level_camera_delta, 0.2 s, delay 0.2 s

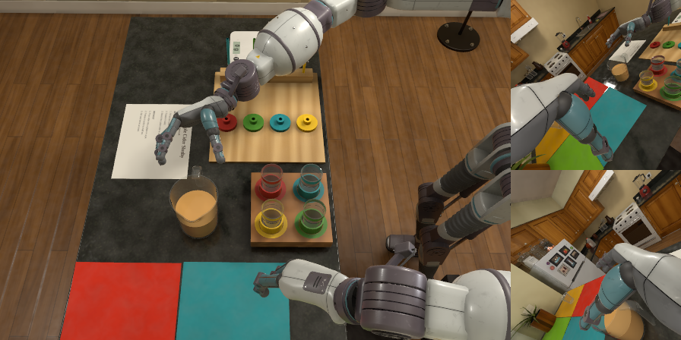R -146 900 615, -2 21 -98, -100 0 2, 119, tips 21 -12 152, 30 127 154, 6 128 154. L 94 829 252, 1 100 1, 90 0 -43, 119, tips 21 14 152, 30 -130 154, 6 -130 154. Base. Camera 1125, 1 84 54, 100 -1 0

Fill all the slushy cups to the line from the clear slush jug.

R500517500500500500500i500500500m500500500 L500500500 B500500500
